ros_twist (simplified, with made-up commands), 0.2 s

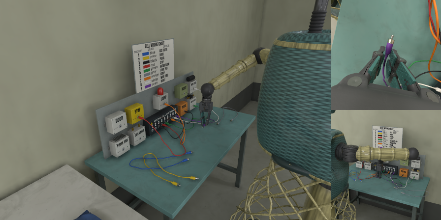R 577 -207 109, -3 10 -99, 98 19 -1, 14. Base. Camera -26 971 775, 58 -71 -40, -79 -61 -3

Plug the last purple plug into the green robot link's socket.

twist: {linear: {x: 0.081, y: -0.093, z: 0.161}, angular: {x: 0.02, y: -0.01, z: -1.26}}
gripper: {position: 0.000}
cmd_vel: {linear: {x: 0.000, y: 0.000}, angular: {z: 0.00}}
